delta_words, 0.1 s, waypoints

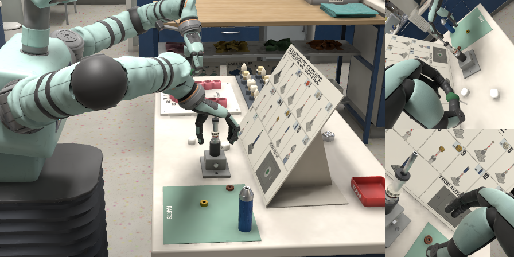R 53 520 1116, 3 100 7, 100 -4 6, 56, tips 13 6 104, 20 73 105, 5 76 105. L 2 458 1412, 0 100 0, -40 0 92, 4, tips 15 -27 90, 16 -48 92, 5 -38 54. Base. Camera 642, 0 40 91, 100 0 0

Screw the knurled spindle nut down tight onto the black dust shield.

R left 9 down 21 near 30 tipaway 1 close 27t500514500i500487500m500484500 L right 0 tipaway 0 close 3t500497499i500504498m500501501 B500500500
